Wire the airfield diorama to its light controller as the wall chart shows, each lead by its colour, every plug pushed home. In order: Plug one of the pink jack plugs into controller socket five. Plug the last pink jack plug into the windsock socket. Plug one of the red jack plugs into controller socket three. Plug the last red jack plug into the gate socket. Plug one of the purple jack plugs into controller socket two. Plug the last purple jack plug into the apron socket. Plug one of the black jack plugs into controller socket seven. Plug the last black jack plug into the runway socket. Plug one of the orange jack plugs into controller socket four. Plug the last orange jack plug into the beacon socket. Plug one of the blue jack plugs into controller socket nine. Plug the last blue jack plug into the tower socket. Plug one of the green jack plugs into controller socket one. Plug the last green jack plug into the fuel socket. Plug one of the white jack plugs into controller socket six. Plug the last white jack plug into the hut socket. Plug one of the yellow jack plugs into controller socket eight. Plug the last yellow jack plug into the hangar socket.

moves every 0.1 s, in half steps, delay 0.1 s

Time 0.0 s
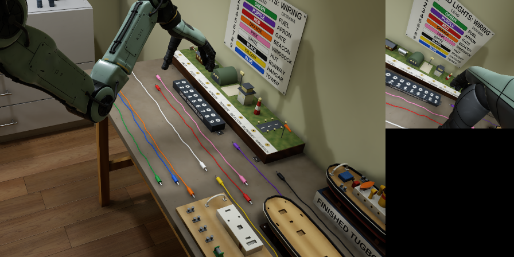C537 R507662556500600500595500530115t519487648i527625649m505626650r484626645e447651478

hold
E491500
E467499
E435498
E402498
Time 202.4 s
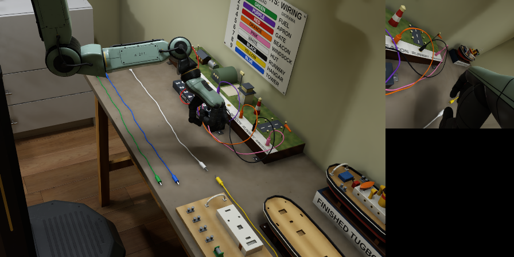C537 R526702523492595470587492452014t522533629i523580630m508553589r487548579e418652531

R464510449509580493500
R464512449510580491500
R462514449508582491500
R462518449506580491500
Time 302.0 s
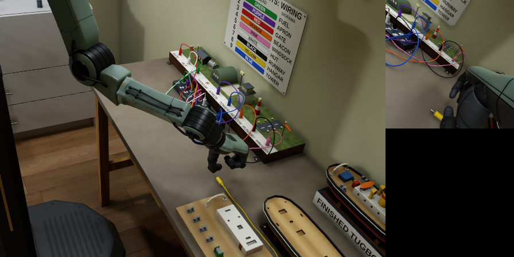C537 R543714491503600501586496552010t522536629i524578631m508552589r487548580e442645511

R506508477500506500500
R502504488
hold
hold
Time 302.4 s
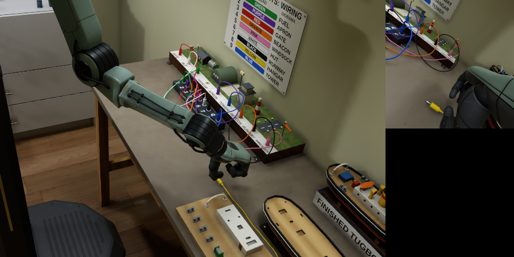C537 R544715487503600502587497549010t522536629i524578631m508552589r487548580e445643508

hold
R497512506i500499500
R494526509500502500500t500501500
R494536509
R492540509500502500500
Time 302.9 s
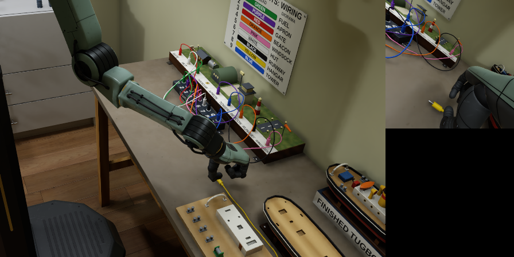C537 R543718487503600502588497548010t522536629i524577631m508552589r487548580e445643509

R495536505
R497530504
R500520500
R500512500
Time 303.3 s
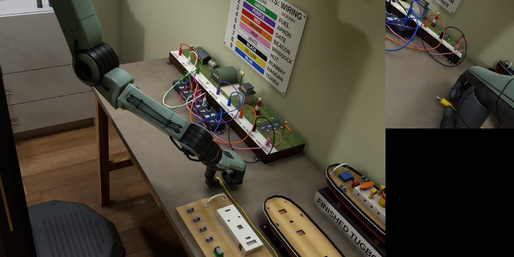C537 R542726489502600502588497547009t522536629i524577631m508552589r487548580e445643509

hold
hold
Ri500498500
Rt500503500i500495500
hold
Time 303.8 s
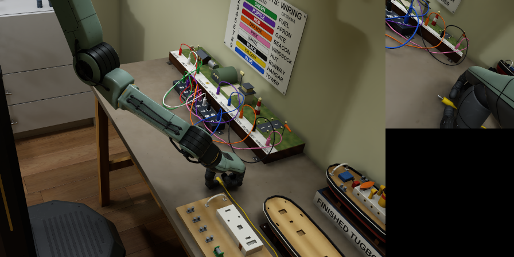C537 R543727489503600502588497547008t522537629i524576630m508552589r487548580e446643508

Rt500503500i500495500
Rt500502500i500496500
Rt500502500i500496500
Rt500503501i500496501
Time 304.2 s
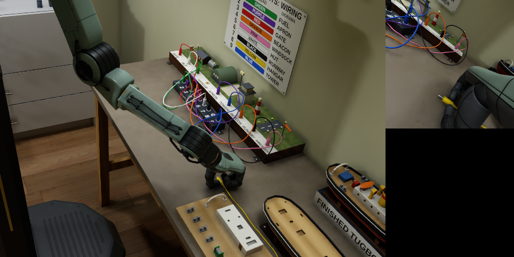C537 R542727489503600502588497547002t522540628i524570630m508552589r487548580e446643508

Rt500503501i500496501
Rt500502499i500498499
Rt501509495i502492495m500500497r500500497
Rt502515491i503487491m500499496r500500496
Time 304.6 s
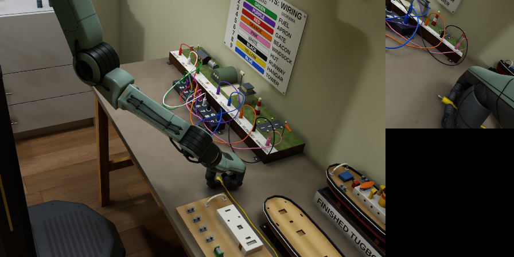C537 R543727489503600502588497547000t522541629i524568631m508552589r487548580e446643508

Rt502516491i503486491
Rt502516492i502485491m500500496r500500496
R498496500m500500496
R500490500t503515493m500500496r500500497
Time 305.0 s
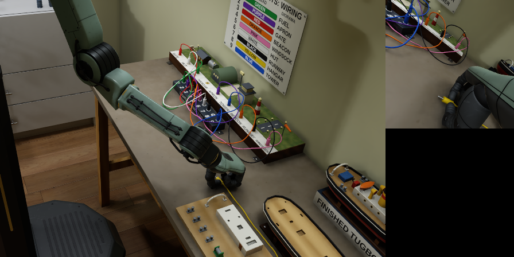C537 R542728489503600502588497547000t522543626i526567629m508551585r487548575e446643508

R500480500i501484491m500500496r500501497
R497468504
R494450509498500498500m500500496r500501497
R489436516496500497500
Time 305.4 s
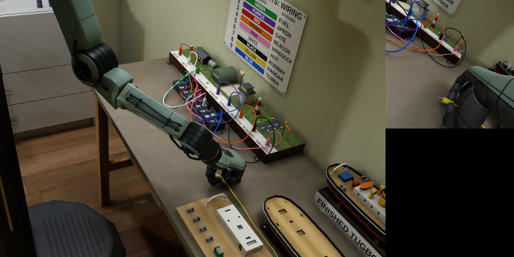C537 R542723489503600502588497547000t521544627i526567630m508552580r487549571e444644509

R484428526494500497500t504515493m500501497r500501497
R478428535492500497500
R473430542491500494500
R467428551489500494500m500502499r500502499
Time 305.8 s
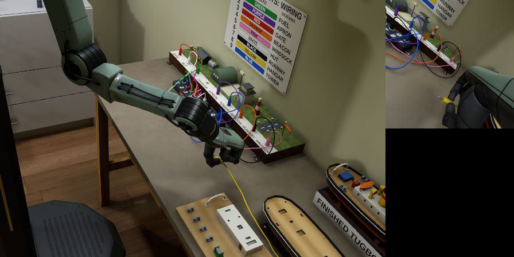C537 R539708494506600497588496547000t521544627i525566630m508553576r487550568e434648516

R462428559489500494500
R454428567491500494500
R449430577491500494500
R445432586491500494500
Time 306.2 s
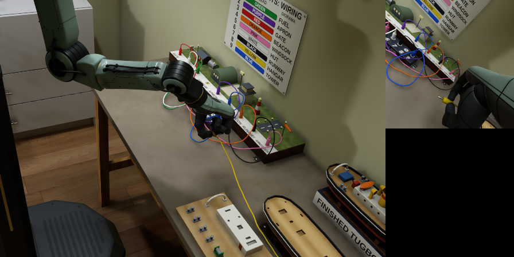C537 R531692507511599488588495547000t522543627i525566630m508554575r487552567e421651524

R440436591490500496500
R440442591490500496500
R440450589492500497500
R443456586494500497500
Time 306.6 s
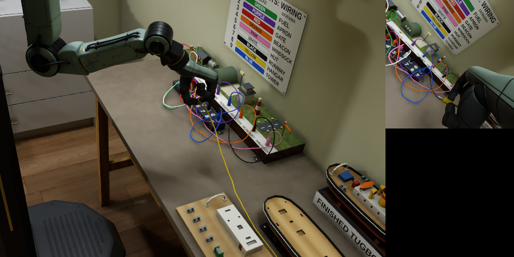C537 R518677526516597480588495547000t522543627i525567630m508554575r487552567e405652530

R450462579496498497500
R453466575496498497500
R454468571496500497500
R456470568496500499500
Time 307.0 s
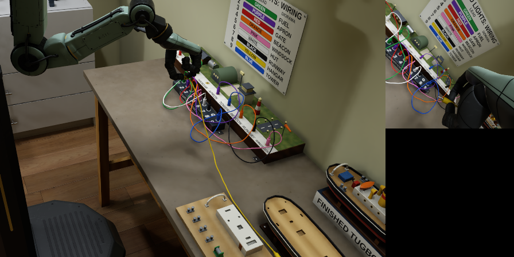C537 R507668543519595476588495548000t522543627i525567630m508554575r487552567e395651527

R459472566498500500500
R459474564498498498500
R459476564496498497500
R459474564
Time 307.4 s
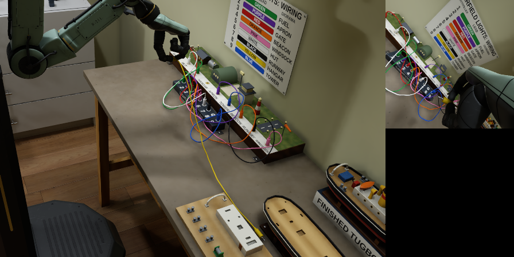C537 R496661560521594472588494548000t522543627i525567630m508554575r487552567e395651521

R459474564498500500500
R459476564496498499500
R459478564496498499500
R459476566496500499500
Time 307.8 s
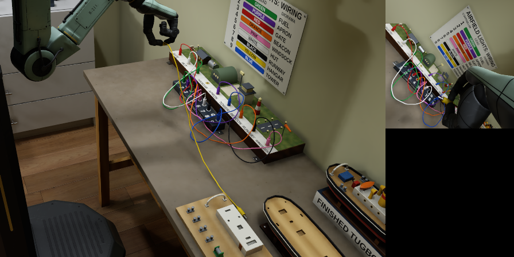C537 R486655574523592470587494549000t522543627i525567630m508554575r487552567e402651521

R458474568496500497500
R456474572496498497500
R453474575496498497500
R450472583494498497500
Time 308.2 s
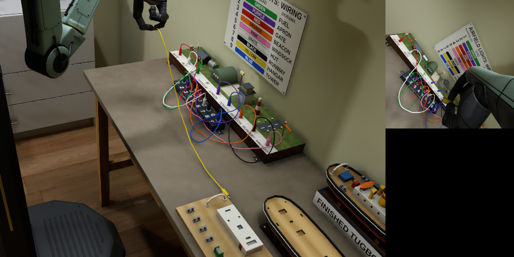C537 R478650587526591468587493549000t522543627i525567630m508554575r487552567e408652528

R447472586494498497500
R450472583493498495500
R458476570491498492500
R475486540t504515493i503484489
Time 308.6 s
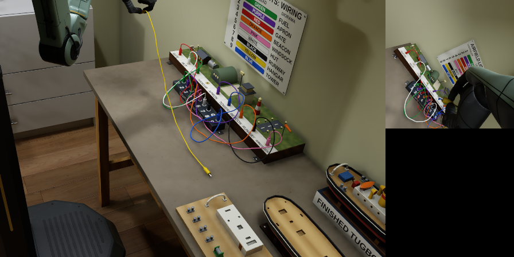C537 R466643607532587463586490551000t522543627i525567630m508554575r487552567e412650548

R492496513
hold
hold
hold
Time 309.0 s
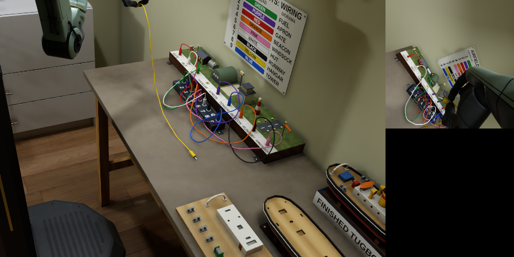C537 R463642610532587462585490551000t522543627i526566630m508554575r487552567e412650550

hold
R508502491487502492500
R518506475474504486500
R539514446474506487500
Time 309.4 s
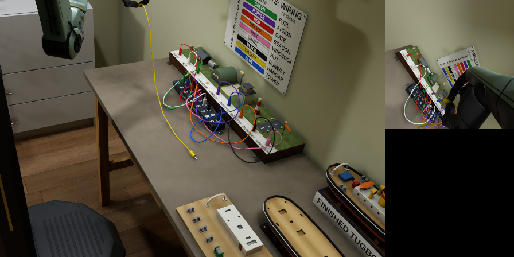C537 R465642608535583456586491551000t522543627i526566630m508554575r487552567e411650549

R560524419478506488500
R571528404481504491500
R573528401483504491500
R575530403484504489500t505515494
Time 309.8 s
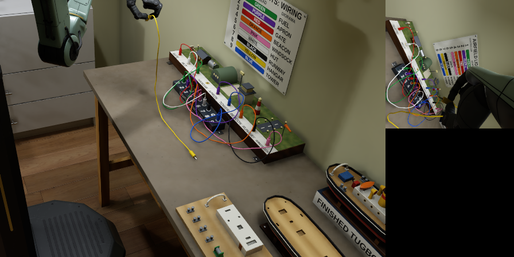C537 R476646593539572443587492549000t522543627i526566630m508554575r487552567e411651539

R575532405484502489500
R573534405485502491500
R573538403485502491500
R573542403486502489500
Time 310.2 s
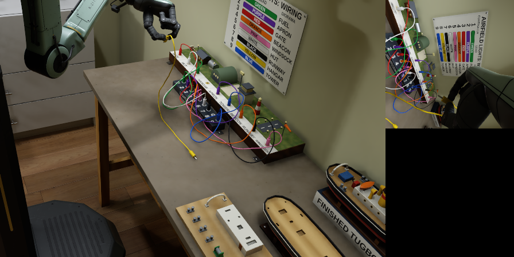C537 R493652571541563433588493547000t524543628i526566630m508554575r487552567e406652525

R572546407486502489500
R571556413486502489500
R568566420488500490500
R564580442488498490500
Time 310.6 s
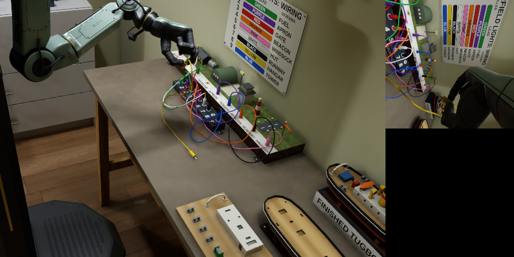C537 R510662550542552426589493545000t524543628i526566630m508554575r487552567e398651519

R563592472489498492500
R564586517493498493500
R565574558497498495500
R565562582498498498500
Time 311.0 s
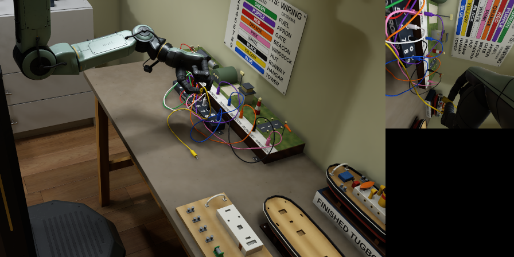C537 R526682545545543421589491546000t524543628i526566630m508554575r487552567e406652527

R562556589
R550558577
R535566559
R518566536502496500500
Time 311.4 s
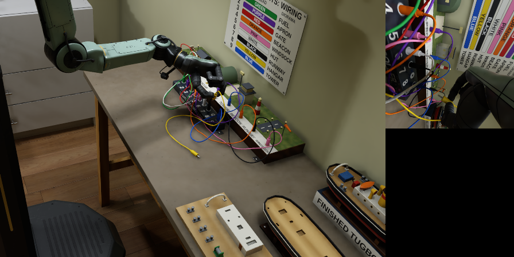C537 R537694560545541421589491546000t524543628i526566630m508554575r487552567e419651537

R507560517
R501546504504498501500
R500530500
R500518500
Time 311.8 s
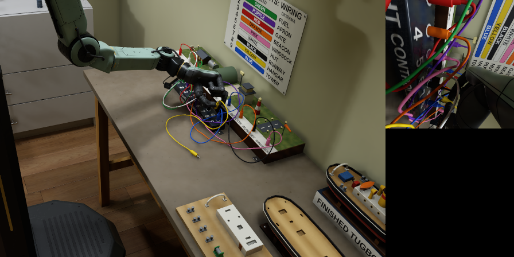C537 R540707565546542422588491547000t524543628i526566630m508554575r487552567e426649543

Rt501517491i503483490
hold
hold
hold
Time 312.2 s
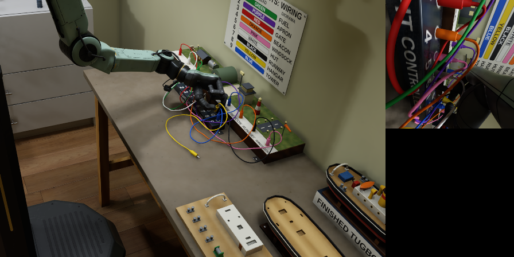C537 R540709565546542422588491547000t523544628i525566631m508554575r487552567e427649544

hold
hold
R500502498500500502500
R501506496497498506500
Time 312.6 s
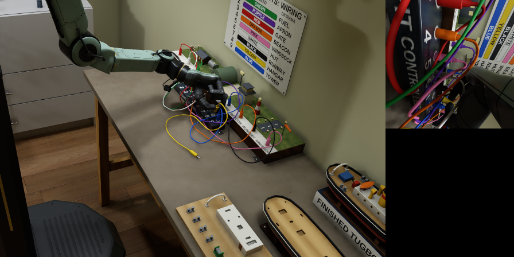C537 R540709565546542422588491547000t522544628i525566631m508554575r487552567e426649544

R501508496497498508500
R500510498499500504500
R500510500
R500510502
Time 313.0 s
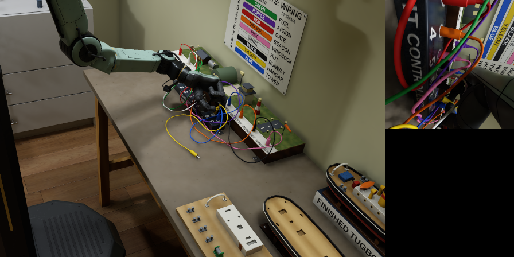C537 R540711565545543422588495548000t522544628i525566631m508554575r487552567e427649544

R500508502
hold
R498504502
R494504501
